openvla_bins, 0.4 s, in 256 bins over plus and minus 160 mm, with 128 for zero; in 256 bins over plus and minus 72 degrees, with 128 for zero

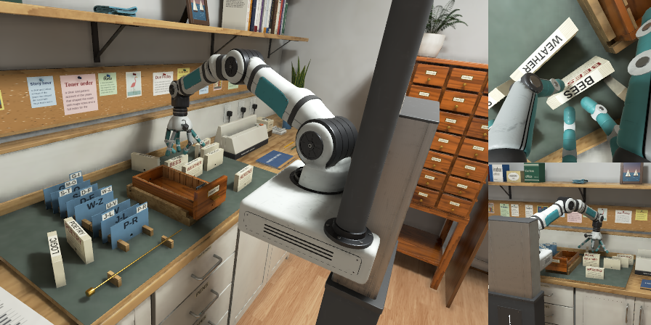R -272 -52 1302, -6 96 29, -86 -20 47, 34, tips 0 -25 146, 112 -36 130, 15 20 147, -15 20 146, -111 -36 131. Base. Camera 1410, 10 -92 -39

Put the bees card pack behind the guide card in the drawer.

126 127 132 128 128 128 55 128 128 128 128 128 128 128 128 128 128 128 128 128 128 128 128 128 128
